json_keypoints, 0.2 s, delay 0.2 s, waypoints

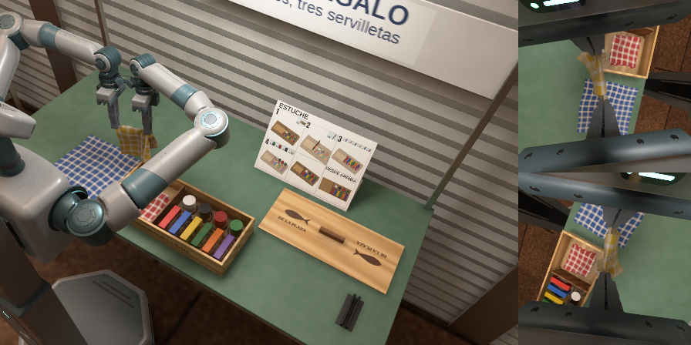R 519 -53 241, -15 -5 -99, 93 32 -16, 2. L 478 63 241, -16 -5 -99, -93 -32 17, 2. Base. Camera -308 -882 1390, 59 26 -77, 49 -87 8
{"right": {"points": [537.8, -46.7, 359.2, 509.1, -56.7, 242.6, 529.6, -49.7, 239.0]}, "left": {"points": [497.7, 69.7, 359.2, 468.2, 59.9, 242.8, 488.6, 66.9, 239.1]}, "base": [0.0, 0.0, 0.000]}

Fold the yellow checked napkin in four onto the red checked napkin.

{"right": {"points": [481.6, -103.2, 357.2, 442.9, -110.5, 243.3, 464.9, -106.4, 237.9]}, "left": {"points": [458.2, 17.1, 357.2, 419.0, 10.1, 243.4, 440.7, 14.1, 237.9]}}
